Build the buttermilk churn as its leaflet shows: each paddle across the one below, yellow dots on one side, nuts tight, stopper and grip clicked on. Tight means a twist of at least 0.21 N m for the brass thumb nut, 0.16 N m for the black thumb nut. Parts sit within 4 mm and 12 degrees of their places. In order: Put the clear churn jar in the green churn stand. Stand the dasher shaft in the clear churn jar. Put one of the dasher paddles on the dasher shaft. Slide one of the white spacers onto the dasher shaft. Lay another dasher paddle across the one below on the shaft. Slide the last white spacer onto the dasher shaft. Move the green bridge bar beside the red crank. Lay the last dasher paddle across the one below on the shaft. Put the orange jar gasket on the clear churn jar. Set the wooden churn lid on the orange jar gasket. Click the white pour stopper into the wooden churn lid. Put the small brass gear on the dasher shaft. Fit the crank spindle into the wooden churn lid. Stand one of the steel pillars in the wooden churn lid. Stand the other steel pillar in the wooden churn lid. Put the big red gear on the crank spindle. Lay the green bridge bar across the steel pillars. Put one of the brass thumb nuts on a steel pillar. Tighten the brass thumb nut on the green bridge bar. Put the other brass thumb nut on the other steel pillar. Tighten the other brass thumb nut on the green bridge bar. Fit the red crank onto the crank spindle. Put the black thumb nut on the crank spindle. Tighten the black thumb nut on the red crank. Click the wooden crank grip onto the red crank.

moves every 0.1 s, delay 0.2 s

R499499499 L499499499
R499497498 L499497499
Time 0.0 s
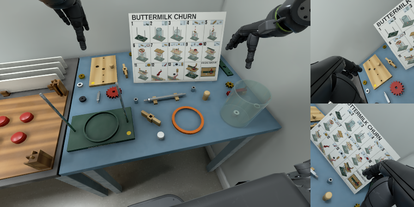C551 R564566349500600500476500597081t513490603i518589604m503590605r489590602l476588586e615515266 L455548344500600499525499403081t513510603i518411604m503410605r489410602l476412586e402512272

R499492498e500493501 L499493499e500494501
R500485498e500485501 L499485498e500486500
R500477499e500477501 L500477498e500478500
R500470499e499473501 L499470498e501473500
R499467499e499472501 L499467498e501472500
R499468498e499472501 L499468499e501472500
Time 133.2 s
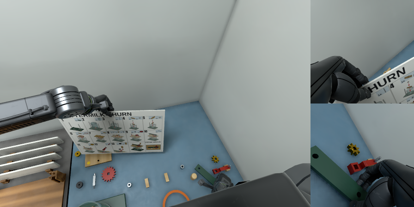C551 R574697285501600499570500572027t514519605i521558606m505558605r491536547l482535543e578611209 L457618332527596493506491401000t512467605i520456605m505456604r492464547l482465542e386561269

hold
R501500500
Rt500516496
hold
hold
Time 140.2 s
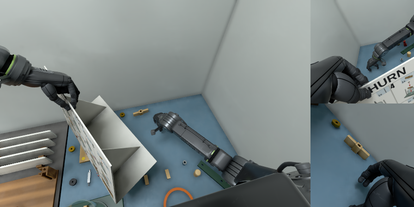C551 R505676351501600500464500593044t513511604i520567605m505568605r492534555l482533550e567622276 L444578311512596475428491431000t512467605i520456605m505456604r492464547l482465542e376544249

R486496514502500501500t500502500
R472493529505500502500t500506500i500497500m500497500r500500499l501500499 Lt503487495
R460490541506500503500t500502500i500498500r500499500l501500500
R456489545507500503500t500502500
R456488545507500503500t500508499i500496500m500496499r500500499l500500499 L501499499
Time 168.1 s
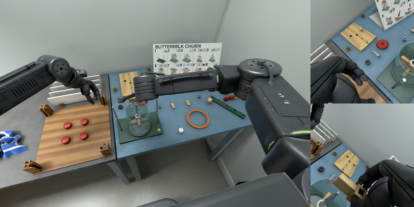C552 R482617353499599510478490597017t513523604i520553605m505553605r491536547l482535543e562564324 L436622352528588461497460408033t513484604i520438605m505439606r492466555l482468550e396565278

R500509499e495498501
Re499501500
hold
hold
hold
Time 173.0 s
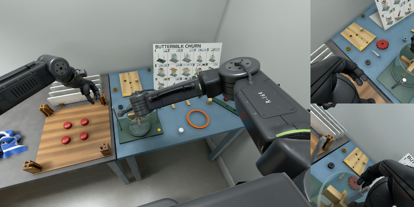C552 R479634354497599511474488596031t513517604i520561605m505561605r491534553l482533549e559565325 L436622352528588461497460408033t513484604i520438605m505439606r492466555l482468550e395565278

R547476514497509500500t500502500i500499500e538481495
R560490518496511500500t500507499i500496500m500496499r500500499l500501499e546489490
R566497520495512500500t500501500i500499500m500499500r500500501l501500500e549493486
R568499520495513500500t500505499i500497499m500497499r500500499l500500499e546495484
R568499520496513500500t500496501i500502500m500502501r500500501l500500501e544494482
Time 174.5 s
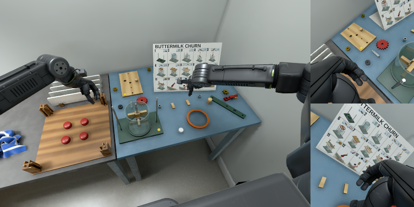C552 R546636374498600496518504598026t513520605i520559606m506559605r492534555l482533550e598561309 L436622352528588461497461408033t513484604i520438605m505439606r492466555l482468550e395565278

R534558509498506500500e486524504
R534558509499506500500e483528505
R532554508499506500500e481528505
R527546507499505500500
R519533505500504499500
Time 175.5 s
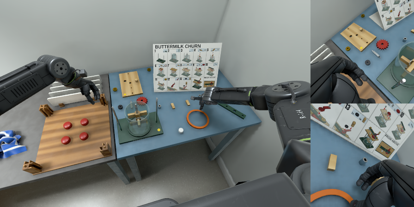C552 R568672380497600492531509595026t513520605i520559606m506559605r492534555l482533550e589577311 L436622352528588461497461408033t513484604i520438605m505439606r492466555l482468550e395565278

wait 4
R499499499
R498499499
hold
hold
hold
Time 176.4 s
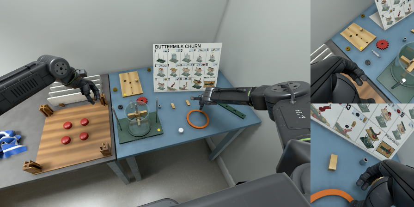C552 R568672381497600492531509595026t513520605i520559606m506559605r492534555l482533550e589577311 L436622352528588461497460408033t513484604i520438605m505439606r492466555l482468550e395565278

R499507498
R499514497
R499519497
R500519498
R500518498
R500516498t500504500i500496500m500497500
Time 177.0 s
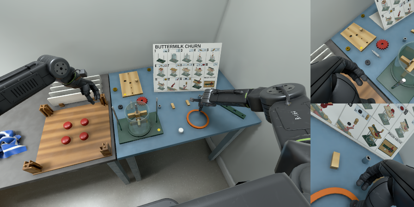C552 R567677380497600491531509595026t513520605i520559606m506559605r492534555l482533550e586580311 L436622352528588461497461408033t513484604i520438605m505439606r492466555l482468550e395565278

R499510499t500506500i500494500m500495500
R500505499500501500500i500494500m500495500
Rt500505500i500494500m500494500
R499501498500500500500t500505500i500494500m500494500
Rt500505500i500493500m500494500
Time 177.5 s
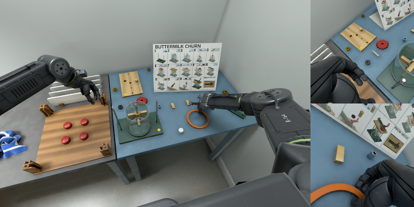C552 R568682380497600492531509595017t513525605i520554606m505555605r492534555l482533550e583584311 L436622352528588461497461408033t513484604i520438605m505439606r492466555l482468550e395565278

Rt500505500i500493500m500494500
Rt500502500i500493500m500494500
Rt500504499i500497499m500498499
Rt501509497i499496498m499497498r500500499l501500499
Rt501514495i498496497m499496497r500500497l501500498
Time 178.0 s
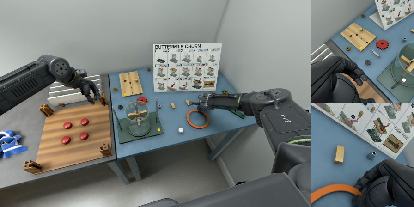C551 R568682381497600492531508595006t513528605i520546607m506547606r492534555l482533550e583584311 L436622353528588461497461408033t513484604i520438605m505439606r492466555l482468550e395565278

hold
Rt501513496i499493498m500494498l501500498
Rm500494497r500500498l500500498
R500499497r500500498
R500495498
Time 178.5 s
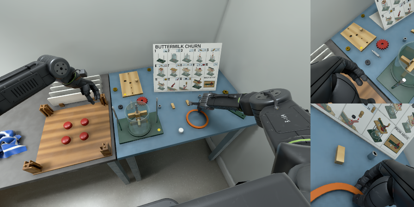C552 R568682381497600492531509595005t513530605i520547606m505548606r492534553l483533548e583584311 L436622353528588461497461408033t513484604i520438605m505439606r492466555l482468550e395565278

R500489498r500500498l500500498
R500480499
R500474498e512481502
R500479498r500501498l500501498
R500487498
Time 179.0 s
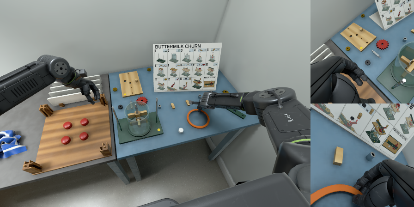C552 R568678380497600492531509595005t513529605i521546606m506547605r492534550l482533545e587580311 L436622352528588461497460408033t513484604i520438605m505439606r492466555l482468550e395565278

hold
hold
Rt502513496i498493497m499495498r500501499l500501499
hold
R494488498500499500500 L503499486
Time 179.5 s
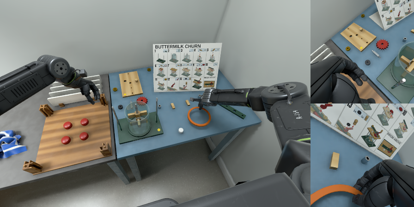C552 R568674380497600492531509595005t513529605i521546606m506547605r492535548l482534544e588578311 L436622352528588461497460408033t513484604i520438605m505439606r492466555l482468550e395565278

R483468496501497500500 L508499466
R473449495501495500500 L511499451
R467438493501494500500 L511499449
R465435493501494500500e512467501 L508499461
R464434493500494500500 L505500478
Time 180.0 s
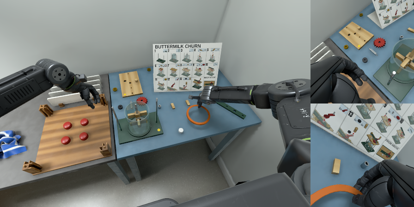C552 R562664379498600493528508596005t513529605i521546606m505547605r492536547l482535543e593571310 L438622342527588462497461408033t513484604i520438605m505439606r492466555l482468550e388565270

R465435494500494500500
R465436494500493500500
R464437494500493500500
R459438493500493500500e492476508
R452445491500492500500e485478512
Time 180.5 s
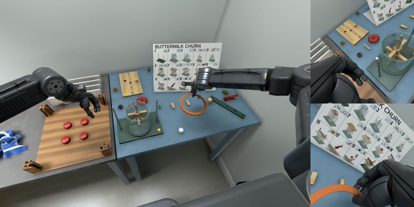C552 R548637378498600494520506598005t513529605i521546606m505547605r492536547l482535543e596559311 L440622335528588461497460408033t513484604i520438605m505439606r492466555l482468550e386565267

R444455490501490500500e477483516
R437469490501488500500e470489519
R432482490502487500500e462493522
R429492489502487500500
R428498488502487500500
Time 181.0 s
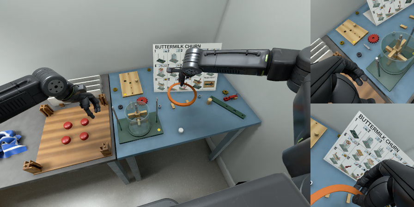C551 R526618375499600495506505600005t513529605i521546606m505547605r492536547l482535543e587552317 L440622335528588461497460408033t513484604i520438605m505439606r492466555l482468550e386565267

R428501488501487501500
R428503488502487501500e448506516
R429505488502487501500e446505513
R431509488502486500500
R440517490502488500500
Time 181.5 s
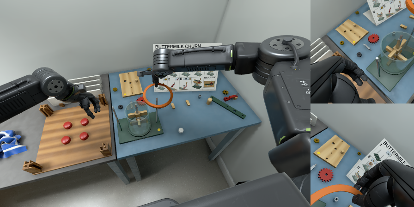C552 R496617371500600498487502599005t513529605i521546606m505547605r492536547l482535543e567553325 L440622335528588461497460408033t513484604i520438605m505439606r492466555l482468550e386565267

R455528492502492501500
R474537495
R489540497
R498533498e489518498
R501520499
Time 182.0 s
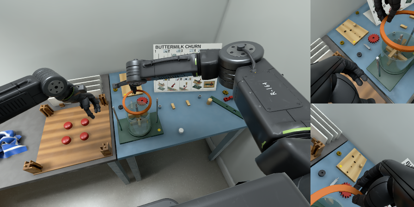C552 R476626368501600499475501597005t513529605i521546606m505547605r492536547l482535543e553560326 L440623335528588461497460408033t513484604i520438605m505439606r492466555l482468550e387565267

hold
hold
hold
hold
hold
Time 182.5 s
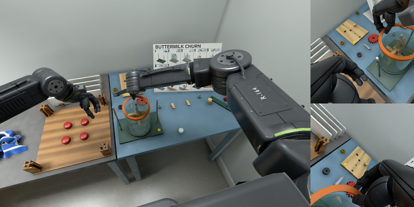C552 R475634368500600500475500597005t513529605i521546606m505547605r492536547l482535543e550564325 L440622335528588461497460408033t513484604i520438605m505439606r492466555l482468550e386565267

R503500499
R503500500
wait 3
R501503497
R501508496499500499500
R501510496
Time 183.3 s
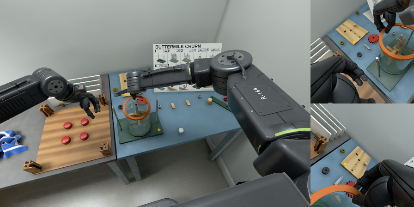C552 R475635368500600500475500597005t513529605i521546606m505547605r492536547l482535543e550564325 L440622335528588461497460408033t513484604i520438605m505439606r492466555l482468550e386565267

R501510498
R501509500
R501508500
R501507500
R500506500
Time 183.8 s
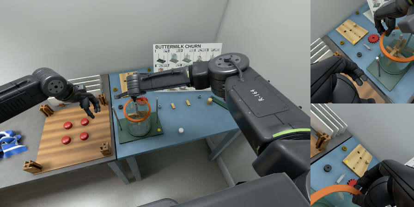C552 R475639367501600499475501597005t513529605i521546606m505547605r492536547l482535543e549566325 L440622335528588461497460408033t513484604i520438605m505439606r492466555l482468550e386565267

R500506500
R500505500t502510497i498495498m500496499
R501503499t501504499i499498499m500499499
Rt500499500i500501500m500501500
Rt500498500
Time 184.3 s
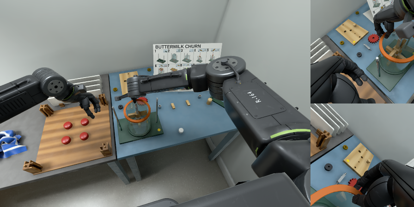C552 R475641368501600499475501597005t513529605i520546606m505548606r492536547l482535543e548568325 L440622335528588461497460408033t513484604i520438605m505439606r492466555l482468550e386565267

Rt500498500i500502500m500502500
R501500499t500498500i500502500m500502500
Rt500495500i500507500m500505500r500500501l500500501
Rt500493500i500510500m500508500r500499504
R501499499r500499503l501498504
